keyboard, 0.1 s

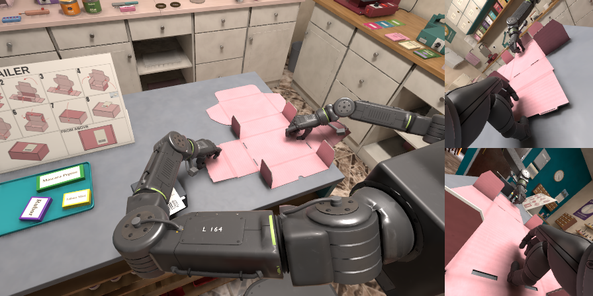R 299 678 662, -32 95 -2, -94 -32 -8, 16, tips 13 19 91, 14 59 91, 5 36 62, -8 34 55, -18 33 50. L -4 671 533, 16 98 13, -74 21 -64, 20, tips 12 -15 93, 14 -58 92, 5 -36 63, -8 -33 55, -18 -32 50. Base. Camera 685, 4 75 66, 100 -5 0

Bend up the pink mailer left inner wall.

R> x1 thumb 1 1 0 L> d3 r8 w2 x15 thumb 0 -1 -1
